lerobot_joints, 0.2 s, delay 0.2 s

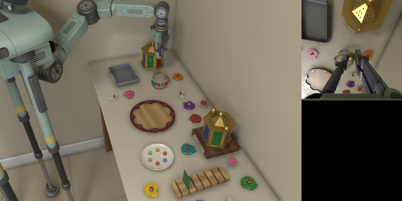R joints -24 111 92 78 69 92 -132, 784 -170 934, 0 0 -100, 98 -21 0, 19. Torso joints 606. Base. Camera -213 -1068 1775, 54 52 -66, 70 -71 2
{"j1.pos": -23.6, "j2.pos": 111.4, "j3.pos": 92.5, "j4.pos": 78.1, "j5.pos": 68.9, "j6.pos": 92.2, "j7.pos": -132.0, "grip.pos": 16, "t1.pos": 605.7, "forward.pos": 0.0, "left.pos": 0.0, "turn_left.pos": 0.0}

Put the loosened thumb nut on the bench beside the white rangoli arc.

{"j1.pos": -14.5, "j2.pos": 107.9, "j3.pos": 89.6, "j4.pos": 82.8, "j5.pos": 72.3, "j6.pos": 92.3, "j7.pos": -97.7, "grip.pos": 9, "t1.pos": 605.7, "forward.pos": 0.0, "left.pos": 0.0, "turn_left.pos": 0.0}
